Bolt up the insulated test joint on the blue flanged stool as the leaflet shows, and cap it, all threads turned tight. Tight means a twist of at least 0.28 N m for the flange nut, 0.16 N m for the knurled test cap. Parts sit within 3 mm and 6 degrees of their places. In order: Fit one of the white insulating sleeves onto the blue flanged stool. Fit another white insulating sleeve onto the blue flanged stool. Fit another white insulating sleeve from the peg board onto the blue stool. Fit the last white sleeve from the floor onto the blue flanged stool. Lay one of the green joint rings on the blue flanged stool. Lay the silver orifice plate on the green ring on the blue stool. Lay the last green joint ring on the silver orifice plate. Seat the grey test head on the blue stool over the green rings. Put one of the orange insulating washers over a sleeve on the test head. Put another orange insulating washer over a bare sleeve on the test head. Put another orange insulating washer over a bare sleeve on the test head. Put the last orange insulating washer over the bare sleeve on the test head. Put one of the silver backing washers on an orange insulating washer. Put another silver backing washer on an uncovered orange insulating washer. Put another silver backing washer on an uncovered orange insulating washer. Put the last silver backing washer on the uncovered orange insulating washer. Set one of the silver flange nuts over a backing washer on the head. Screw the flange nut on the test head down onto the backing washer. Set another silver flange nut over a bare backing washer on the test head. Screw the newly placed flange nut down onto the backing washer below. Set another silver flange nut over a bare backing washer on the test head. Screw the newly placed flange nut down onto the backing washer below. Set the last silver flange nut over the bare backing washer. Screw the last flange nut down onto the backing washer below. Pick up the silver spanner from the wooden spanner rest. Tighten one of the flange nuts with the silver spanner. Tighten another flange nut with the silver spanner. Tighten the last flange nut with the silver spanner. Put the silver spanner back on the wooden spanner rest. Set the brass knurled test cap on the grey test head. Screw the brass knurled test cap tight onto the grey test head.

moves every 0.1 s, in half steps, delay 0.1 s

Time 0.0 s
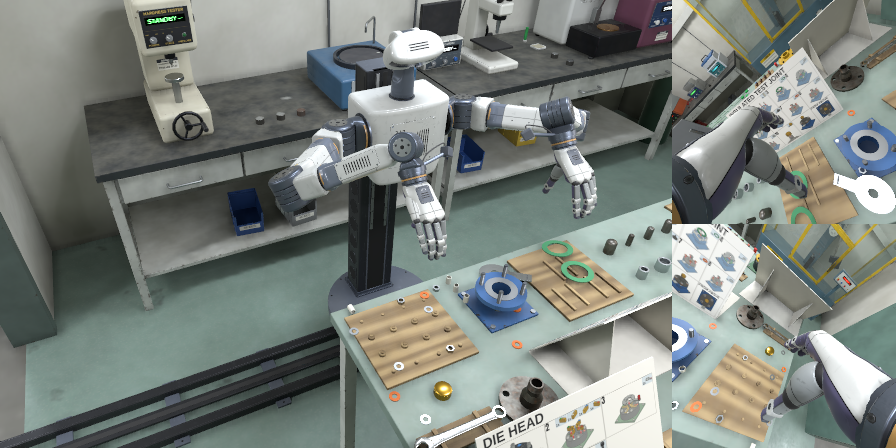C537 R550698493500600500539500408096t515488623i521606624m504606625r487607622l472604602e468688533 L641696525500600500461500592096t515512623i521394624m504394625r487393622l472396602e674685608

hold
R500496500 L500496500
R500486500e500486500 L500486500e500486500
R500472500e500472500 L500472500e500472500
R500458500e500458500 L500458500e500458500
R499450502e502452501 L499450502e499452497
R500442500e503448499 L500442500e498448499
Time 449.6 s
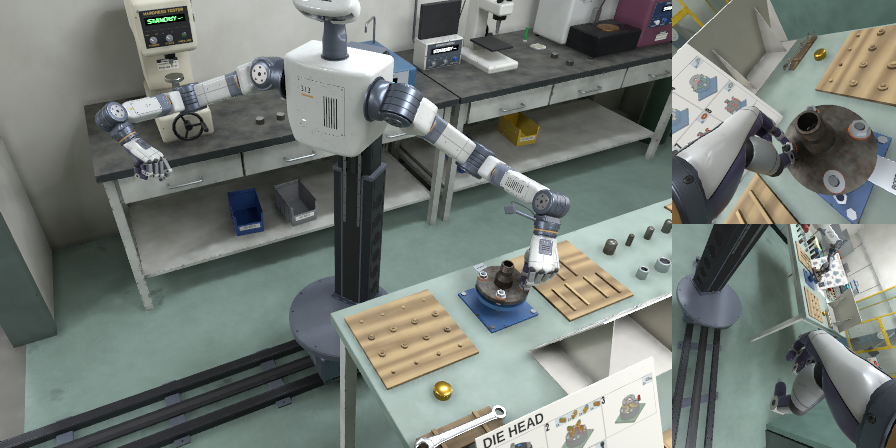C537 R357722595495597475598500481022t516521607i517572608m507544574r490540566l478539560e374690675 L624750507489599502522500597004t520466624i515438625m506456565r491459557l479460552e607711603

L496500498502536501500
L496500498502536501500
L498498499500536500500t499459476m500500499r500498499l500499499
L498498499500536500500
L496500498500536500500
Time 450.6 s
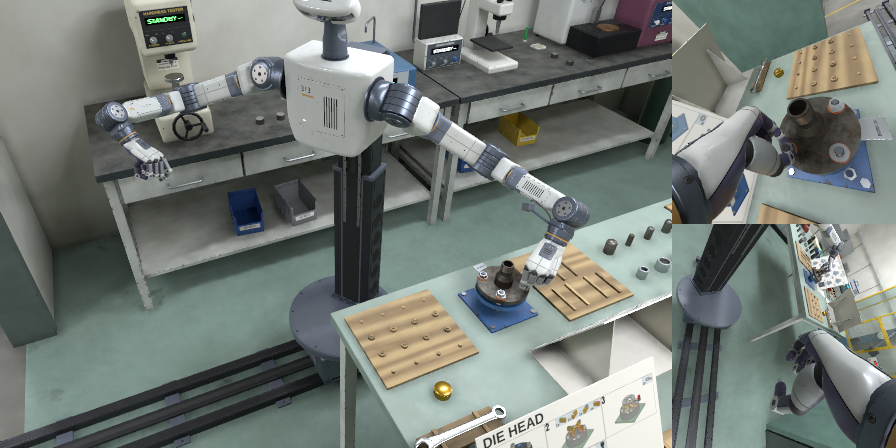C537 R357722595495597475598500481022t516521607i517572608m507544574r490540566l478539560e374690675 L624750506490599507561500580004t520466624i515438625m506455562r490457556l478458551e612706594

Lt501500500i500501500
Lt500502500i500497500
Lt500503500i500495500
L499500502t499507500i500493500m500500502r500501502l500501501
Lt497507500i500495500m500503504r500504504l501503503
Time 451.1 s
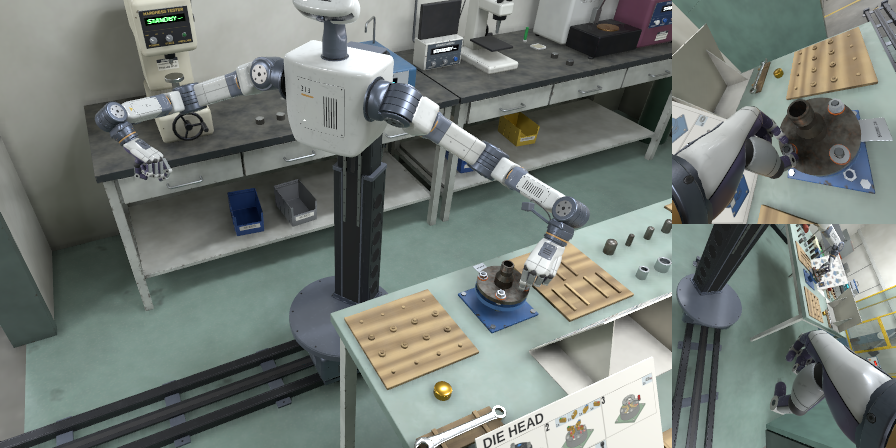C537 R356722595495597475598500480022t516521607i517572608m507544574r490540566l478539560e374690676 L623750506490599507561500579012t520471625i515433625m506455563r490457556l478458551e612706594

Lt496504500i500499500m500501508r500501505l500501504
Lt497500500m500501507r500501503l500501503
Lt498499500m500500503r500499505l501501505
Lm500500502
Lm500500502l501500504
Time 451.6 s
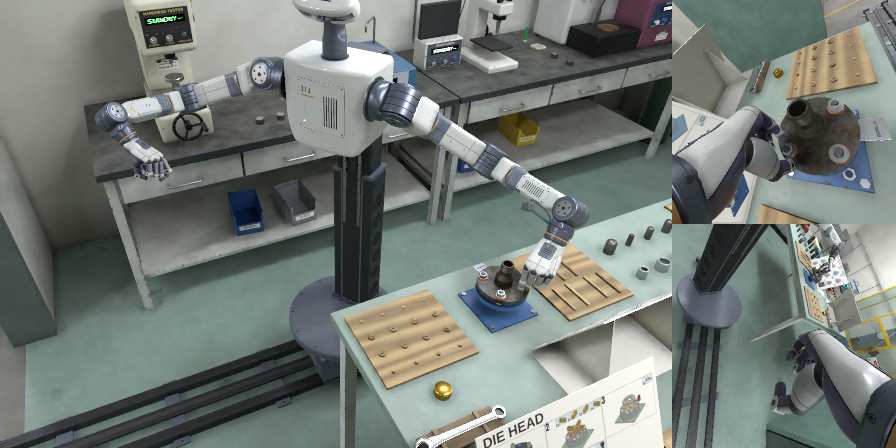C537 R356722595495597475598500480022t516521607i517572608m507544574r490540566l478539560e374690676 L623750507490599507561500579015t516475625i515432626m506457571r490459564l479461558e612706594

Lr500500502
Lm500500502l500500501
Lr500501501
Lm500499502
L500500500500494500500
L500500500500466500500
L502500501500434500500
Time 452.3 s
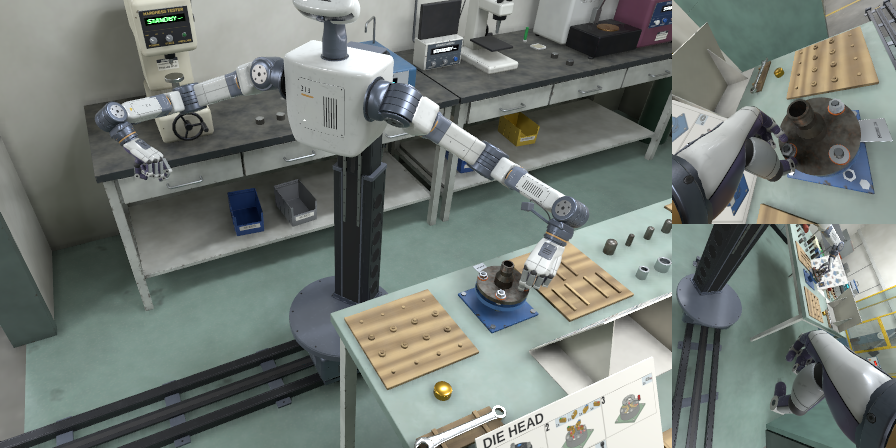C537 R357722595495597475598500481022t516521607i517572608m507544574r490540566l478539560e374690676 L623750506490599507559500581015t515475625i515432625m507457574r490460566l479461560e612706594

L501500503500412500500
L500500504500408500500
L498500504500408500500e453538546
L497500501500408500500
L498500499500408500500
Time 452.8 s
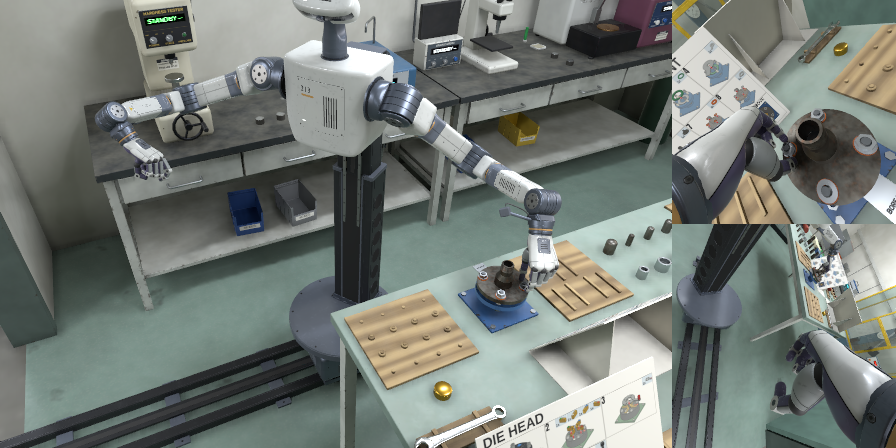C537 R357722595495597475598500480022t516521607i517572608m507544574r490540566l478539560e374690676 L623750507488599499490500599015t515475625i515432625m507456574r490460566l479461560e603714607

L498500499500414500500t500494500i500505500e443552495
L500500500500442500500
Lt500495500i500505500
Lt499495500i500506500
Lt499500500i500506500
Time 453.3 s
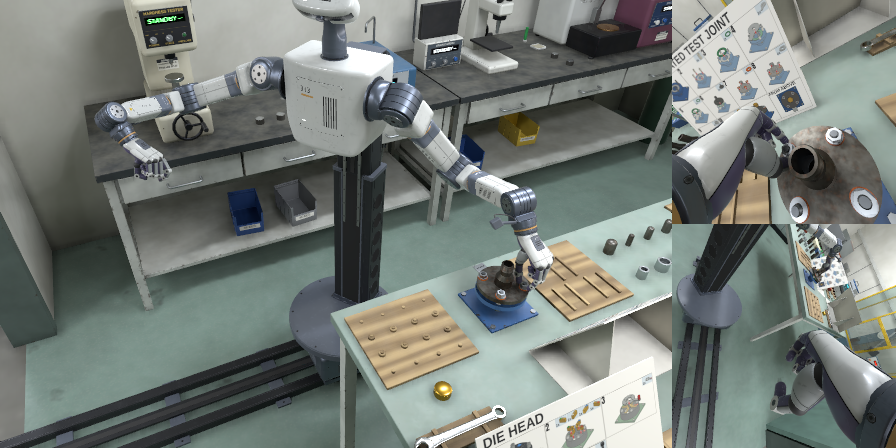C537 R356722595495597475598500480022t516521607i517572608m507544574r490540566l478539560e374690676 L623750507490599493444500583008t515470625i515437626m507456574r490460566l479461560e593723607

Lt500491497i501509497m500500499
L500502500500500500500t503474489i505524489m500500497r500500498l500500498
Lt505459479i508537478r500500497l501500497
L498500499500502500500t505457476i505540474m500500497r500500497
L504498500501514498500t507459477i500535477m500500497r500500497l501499497
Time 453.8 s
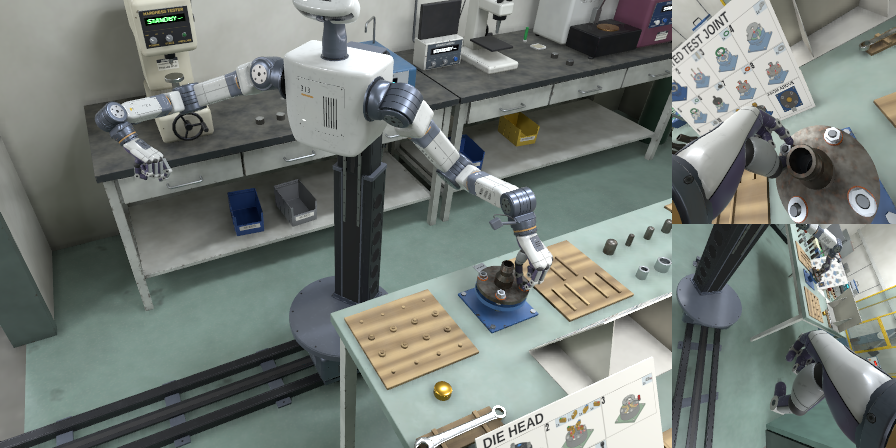C537 R356722595495597475598500480022t516521607i517572608m507544574r490540566l478539560e374690676 L622750506489599493445500583000t515464623i519443624m507456571r490460563l479461557e593723607

L512498503501526498500t507461478i505536477m500500497r500500497
L515498505500532500500m500500497r500500497l500500498
L514498507500534500500t502465479m500500497r500500497l500500498
L510500511501534498500t499477485i507534478m500500497l500500498
L509500513501534498500m500500497r500499497l500499498
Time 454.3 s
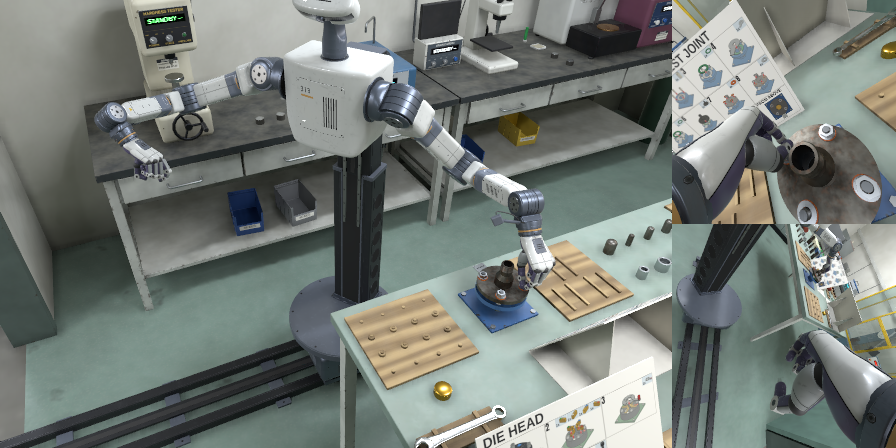C537 R356722595495597476598500480022t516521607i517572608m507544574r490540566l478539560e374690676 L622750505488599495465500594000t523449618i517447623m507456567r490460559l479460554e597719608

L509500513501534498500t498476485m500500497l500499498
L510500511502536501500i508535477m500499498
L510500511502536501500m500499498r499499499l500499499
L510500511502536501500t497477485
L507502512500534500500r500498499
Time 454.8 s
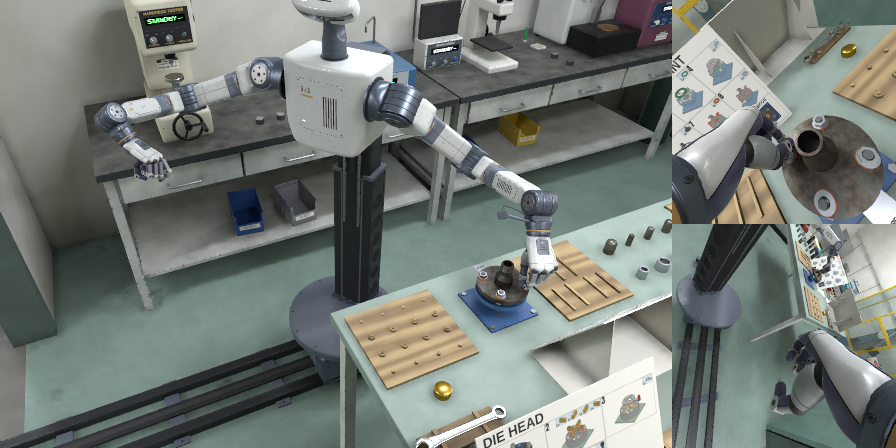C537 R356722595495597476598500481022t516521607i517572608m507544574r490540566l478539560e374690676 L622750505487599499494500600000t525446617i517446624m507455563r490458556l478459551e603714607

L508502511501534498500i508537476r500498499
L508502511501536498500
L506500510502534501500
L506502512502522501500t494486491i507533481m500499498r500499498l500499498
Lt494493496i505526488m500499497
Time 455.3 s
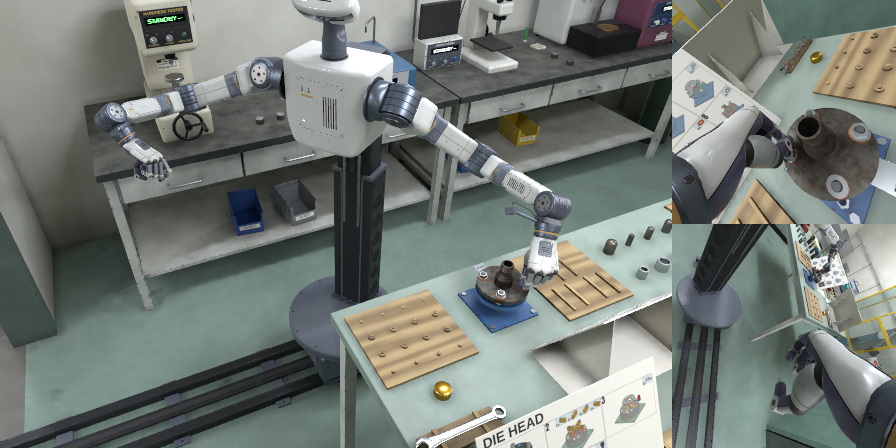C537 R356722595495597476598500481022t516521607i517572608m507544574r490540566l478539560e374690676 L623750505488599503524500597000t526444617i516445624m507455562r490456555l478458550e608710602

L506502512t493500499i503518493r500499498
Lt494504500i502514495l500499499
Lt493509502i500508497m500500502r500501501l500501501
Lt491519504i498497500m500503507r500502504l501503504
Lt491526505i498488501m500502509r500502509l501503507
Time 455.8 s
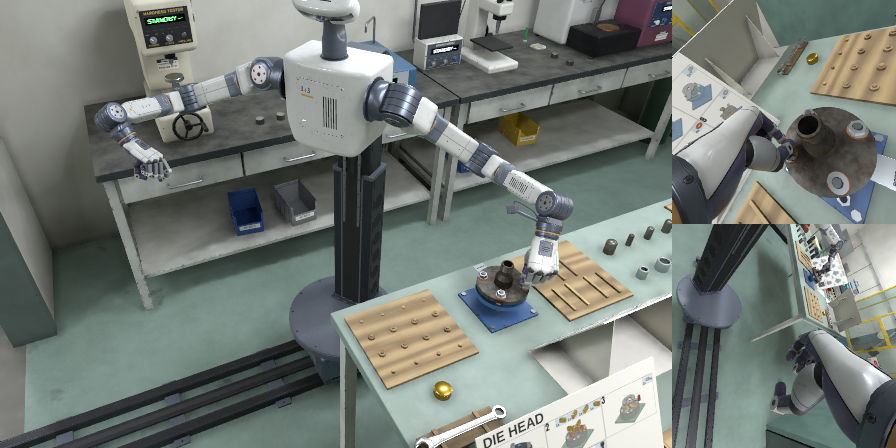C537 R356722595495597475598500481022t516521607i517572608m507544574r490540566l478539560e374690676 L622749505488599503525500597000t524450617i516443625m507455563r490457555l478459550e608710602

Lt491528506i498487501m499501510r500502507l501502506
Lt490529507m499500507
Lt490524506m500500505r500500502l500500502
Lt493517504m500500502r500500502l500500502
Lt500498500m500500501
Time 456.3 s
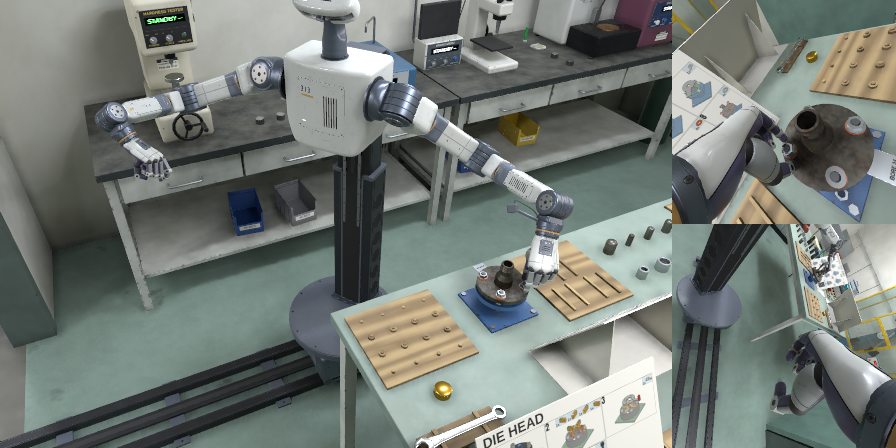C537 R357722595495597475598500481022t516521607i517572608m507544574r490540566l478539560e374690675 L624750506488599503524500597025t512483625i514430626m506457574r490459563l478461557e608710603

Lt503492499i500501500r500500502l500500502
hold
Lt502496500r500500502
Lr500501501l501500501
hold
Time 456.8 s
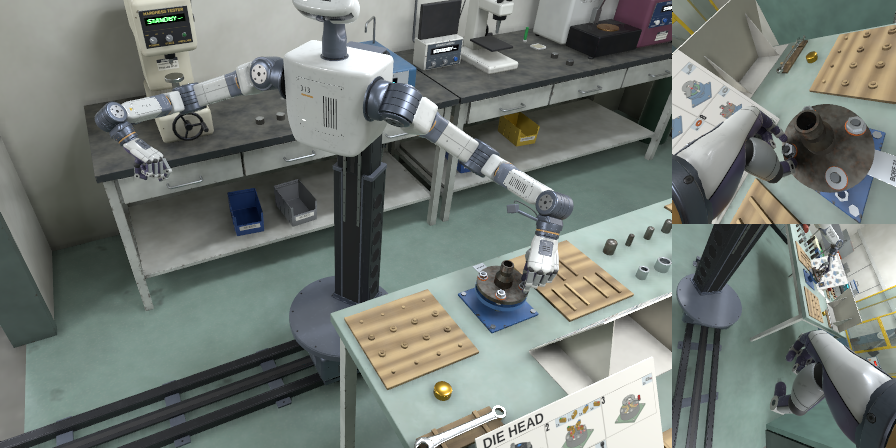C537 R357722595495597475598500481022t516521607i517572608m507544574r490540566l478539560e374690675 L623750506488599503524500597016t515475624i514431626m506457574r490459566l478461559e608710603

hold
hold
L500500500500504500500
L500500500500506500500t500496500i500509500
hold
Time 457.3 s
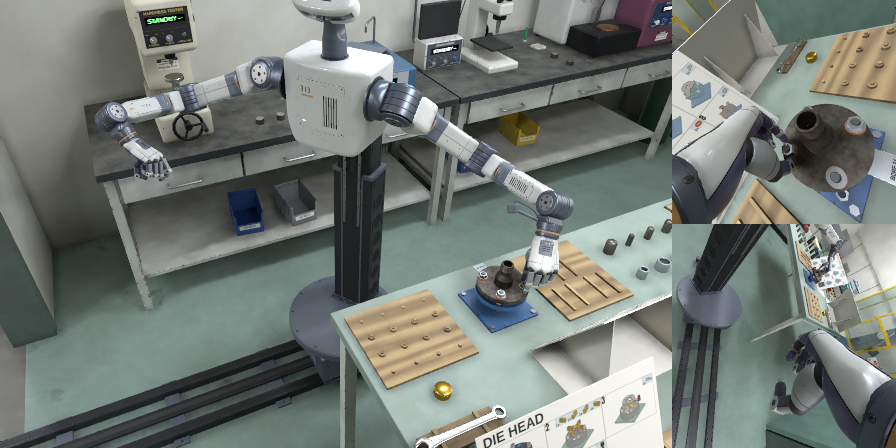C537 R356722595495597475598500480022t516521607i517572608m507544574r490540566l478539560e374690676 L623750506488599503526500596014t515474624i514432627m506457574r490460566l479461560e608709602

Lt500496500i501509500
Lt499497500i500507500
Lt500497500i500504499
Lt501494498i502514496
Lt502477492i505530487m500500498r500500498l500500498
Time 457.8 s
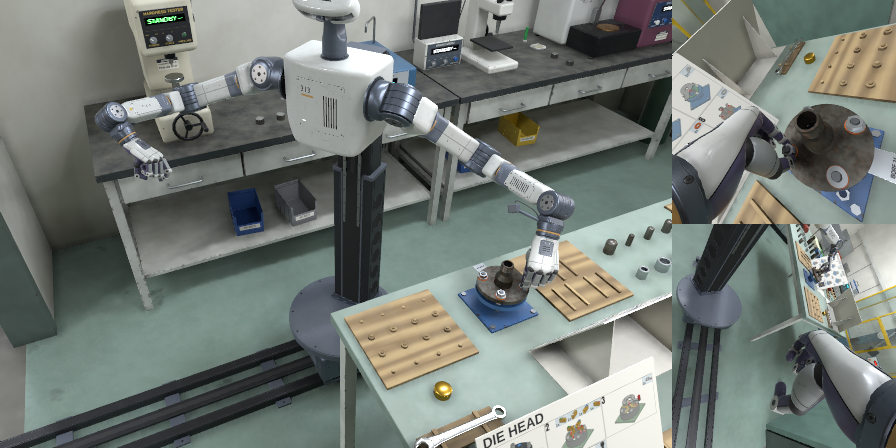C537 R356722595495597475598500480022t516521607i517572608m507544574r490540566l478539560e374690676 L623750506488599503527500596007t515470624i515440627m506457574r490460566l479461560e608709602

Lt505462482i509542475m500500497r500500497l500500497
L500502504500502500500t505457477i510545469m500500497
L500500504500514500500m500500497r500500497l501500497
L499500502500526500500m500500497r500500497
L500500500500534500500t504461479i511547469m500500497l501499498
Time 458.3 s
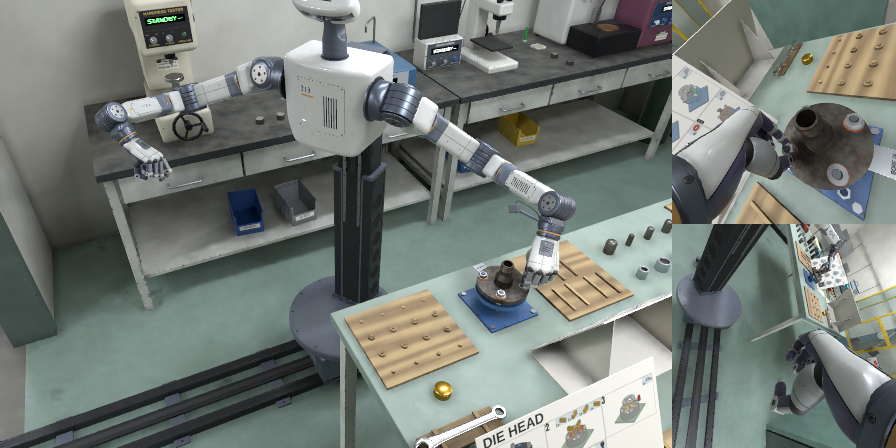C537 R356722595495597475598500481022t516521607i517572608m507544574r490540566l478539560e374690675 L623750506488599504532500595004t517467623i515440627m506456570r491460562l479461556e608709602

L498500499500536500500i511548469m500500497r500500497l500500498
L498500499500536500500
L497498501502536501500t500462480m500500497r499500497l500500498
L497498501502536501500
L496500500503538499500m500500497r500499498l500499498
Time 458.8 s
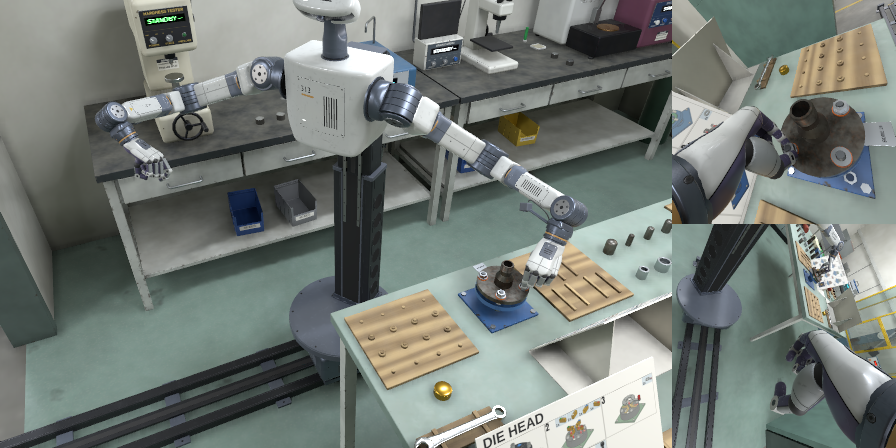C537 R357722595495597475598500481022t516521607i517572608m507544574r490540566l478539560e374690676 L624750506490599507560501580004t522467623i515439627m506456565r490460558l479460553e612705594

L496498500501538498500
L495498502502538501500
L496498503502536501500t495463480i511549468m500499499r499498499l500499499
L496498503502536501500
L496498505501538498500t492463480
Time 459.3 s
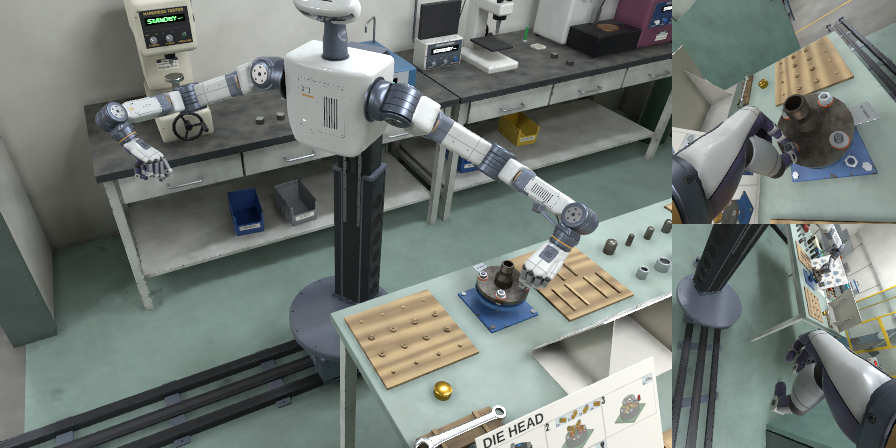C537 R357722595495597476598500481022t516521607i517572608m507544574r490540566l478539560e374690675 L624750506492599509579501561004t524466623i515440627m506455563r490458556l478459551e615703587

L496498505503536499500
L496498505503524499500
hold
Lt491463480r500499500
Lt497471487i508540479
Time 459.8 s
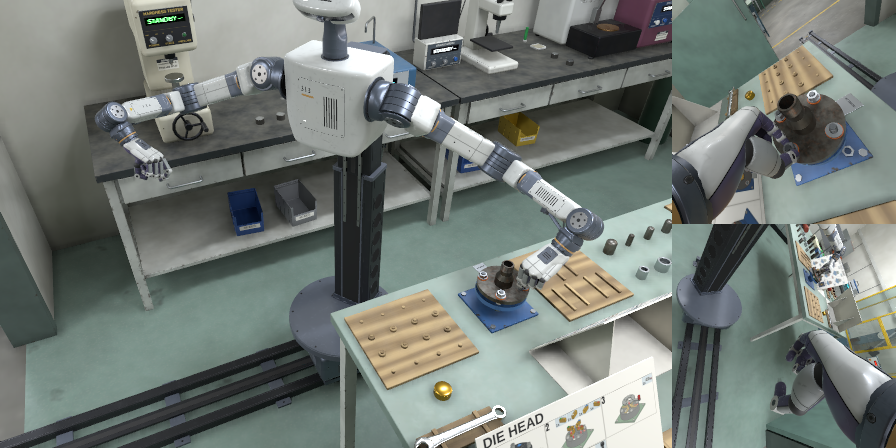C537 R357722595495597475598500481022t516521607i517572608m507544574r490540566l478539560e374690675 L623750506494599511589500545004t522466623i515439627m507455563r490458556l478459551e616700582

L500498500500502500500t498490497i502515496
Lt504504500i499497500r500501500
Lt503506500i499493500
Lt501507501i499492500
Lt495511501i499490499m500502503r500501504l500500503
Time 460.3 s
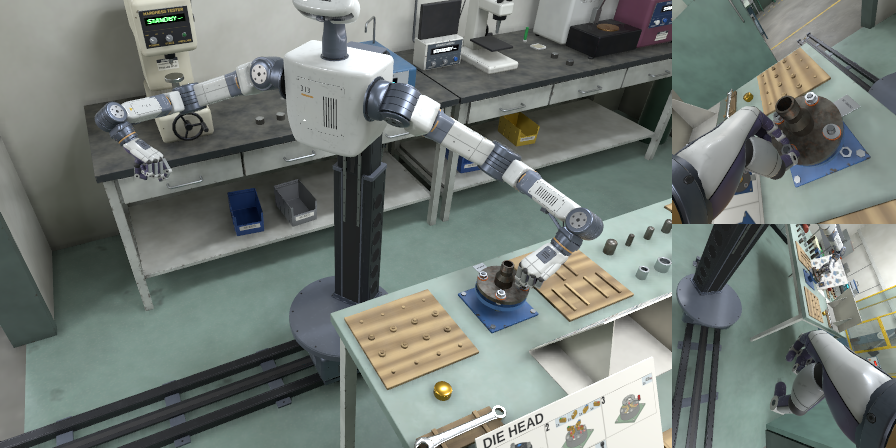C537 R357722595495597475598500481022t516521607i517572608m507544574r490540566l478539560e374690676 L623750506494599511590501544009t524469623i515436626m507455563r490458556l478459551e616700581

Lt493507502m500503505l500501503
Lt493502501i500498499m500500506r500501507l501502506
Li500502500m500500506l500501503
Lt497498500m500500503r500500504l500500503
Lm500500502r500500502l500500502
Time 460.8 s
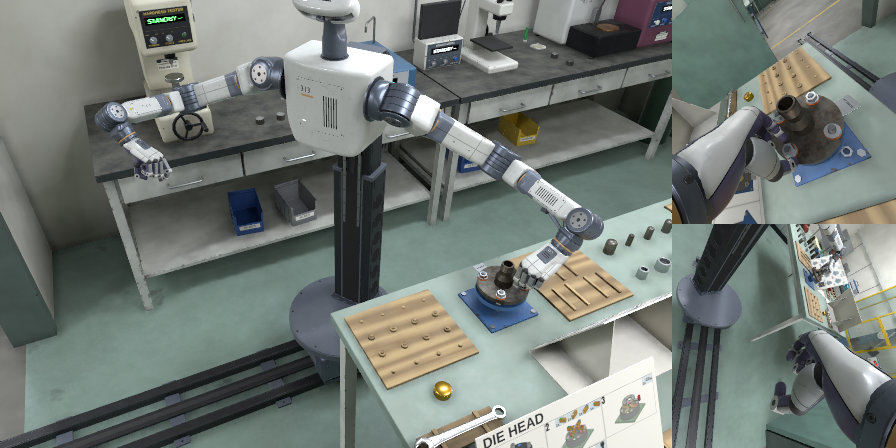C537 R357722595495597475598500481022t516521607i517572608m507544574r490540566l478539560e374690676 L623750506494599511590500544015t516475624i515431626m507457571r490460564l478460557e616700581

Lm500500502r500500502
Ll501500501
Li500501500m500500502l501500501
hold
Lm499499502l500501501
L500488500500498500500
L500466500500496500500m500499501
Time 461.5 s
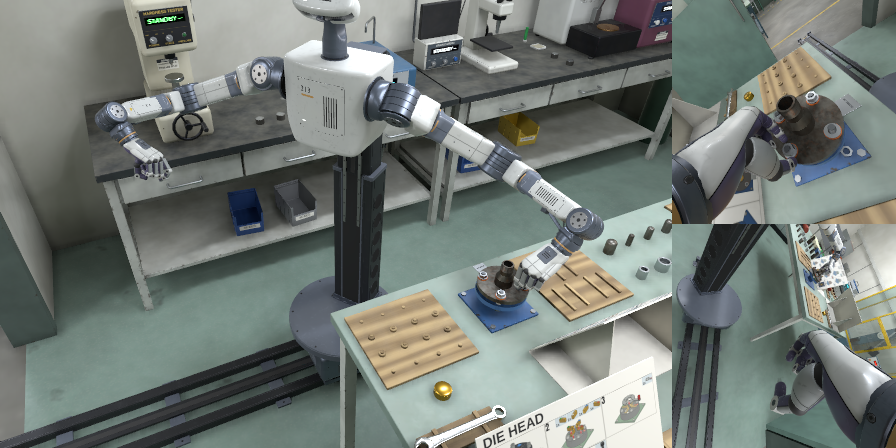C537 R357722595495597475598500481022t516521607i517572608m507544574r490540566l478539560e374690676 L623750506494599511590500544014t515474624i515432626m506457573r490460566l479461559e616700581

L500452500502488501500
L501452503505474503500
L501464507506464505500e502498532
L503476517506458505500
L503486526505458507500
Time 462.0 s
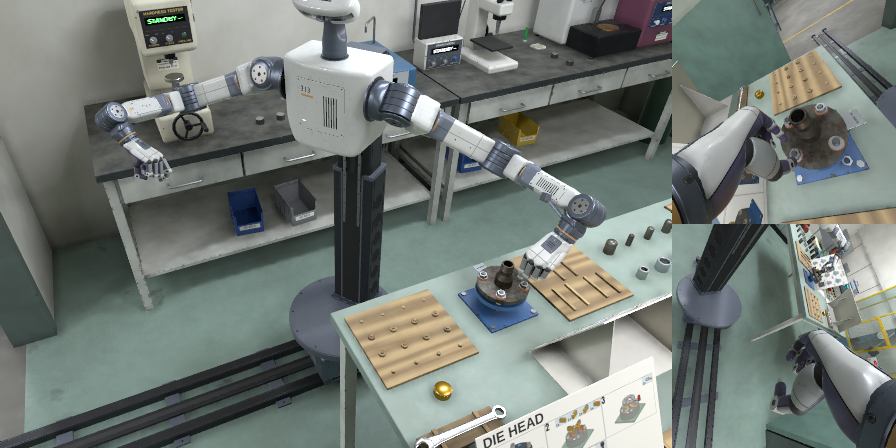C537 R356722595495597475598500480022t516521607i517572608m507544574r490540566l478539560e374690676 L623740507490599512580500560015t515474624i515432626m507456574r490460566l479461559e617699587

L503494535503458508500
L503500539503458508500
L503502539503458508500
L503502539503458508500
L503500539503460508500
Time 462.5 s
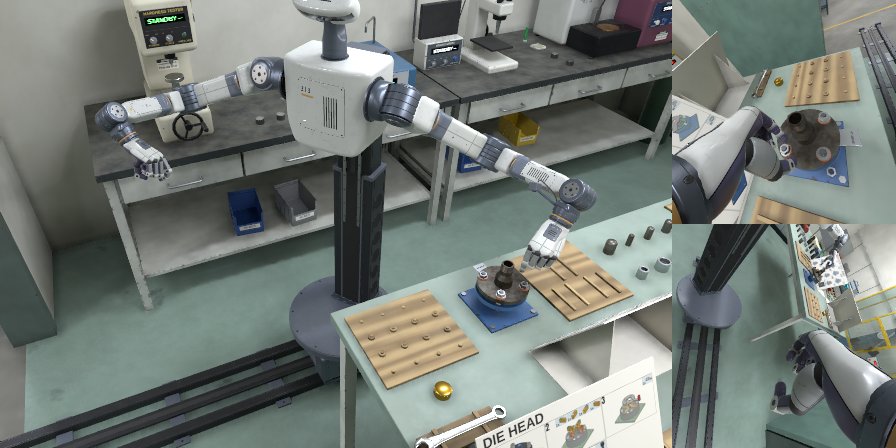C537 R357722595495597475598500481022t516521607i517572608m507544574r490540566l478539560e374690676 L624739515481598511556502583015t515474624i515432626m507456574r490460566l479461559e613703599

L502500541505458507500t500501500
L502500541505458507500
L502502541503458508500
L502500541503460508500
L502502541503460508500
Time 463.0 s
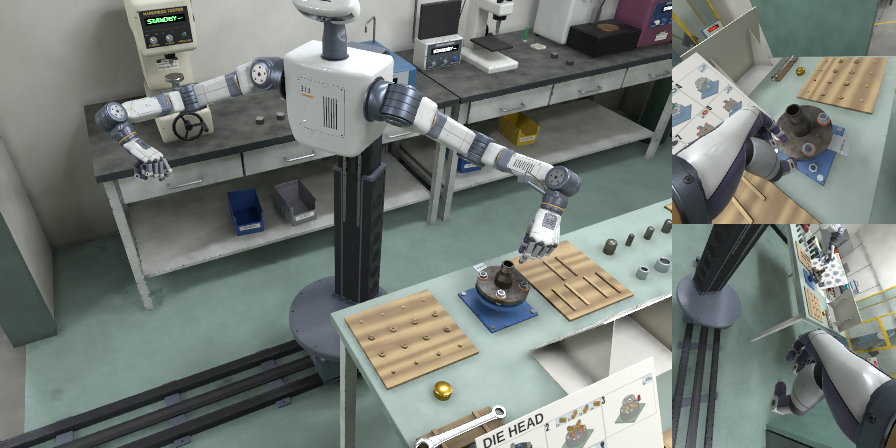C537 R356722595495597475598500480022t516521607i517572608m507544574r490540566l478539560e374690676 L624739525471596504520502598016t515475624i515432626m507456574r490460566l479461559e605708617

L502506537503458508500
L501514529501458507500i500499500
L500520522501458507500
L500528513498458508500
L501534507498458508500
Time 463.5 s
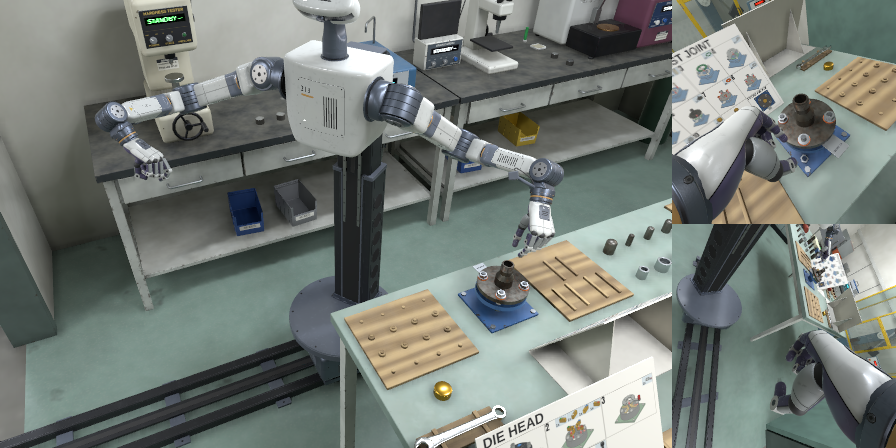C537 R356722595495597475598500480022t516521607i517572608m507544574r490540566l478539560e374690676 L624742532465593494485500599016t515475624i515431626m507456574r490460566l479461559e594712627

L500540504497460507500
L500540504497460507500
L498542504497458507500
L499540502497458507500
L499538502497460507500
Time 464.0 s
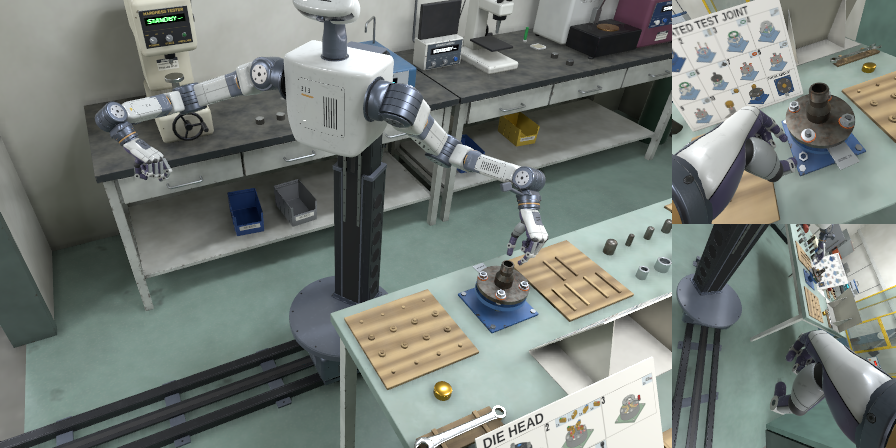C537 R357722595495597475598500481022t516521607i517572608m507544574r490540566l478539560e374690676 L624751533463591479451501587016t515475624i515431626m507456574r490460566l479461559e582720630

L499536502497462507500
L499530502497470505500
L499522502498478504500
L499512502500488500500
L500504500500494500500
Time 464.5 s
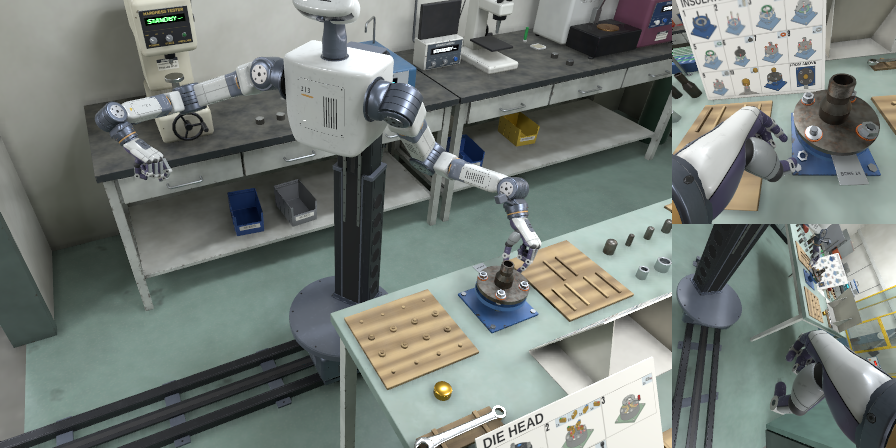C537 R356722595495597475598500481022t516521607i517572608m507544574r490540566l478539560e374690676 L624758533466588467431500572016t515475624i515431626m507456574r490460566l479461559e572725630

L500502500
hold
hold
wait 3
L494514495e505494507
L489530490e510488511
